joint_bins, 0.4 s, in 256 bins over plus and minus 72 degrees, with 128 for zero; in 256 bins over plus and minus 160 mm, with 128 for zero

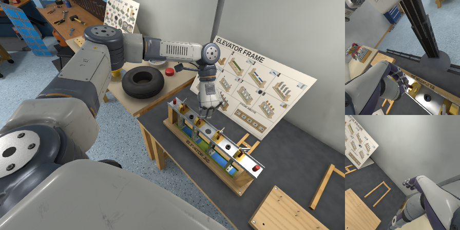R joints 115 90 -66 108 -86 101 -161, 392 -469 556, 0 0 -100, 100 0 0, 96, tips 15 -12 123, 21 106 124, 4 106 125, -13 107 122, -28 104 102. L joints 88 39 -100 84 127 -81 -99, 495 154 227, 0 0 -100, 73 68 0, 0, tips 16 -41 122, 23 -59 124, 6 -51 123, -9 -41 58, -21 -40 52. Torso joints 861. Base. Camera 113 42 706, 51 34 -79, 56 -83 0

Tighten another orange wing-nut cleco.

128 129 128 129 128 127 128 255 128 128 128 128 128 128 128 128 128 128 128 128 128 128 128 130 108 124 118 112 93 69 0 128 135 132 128 125 130 128 125 130 127 128 127 128 127 127 130 128 128 128
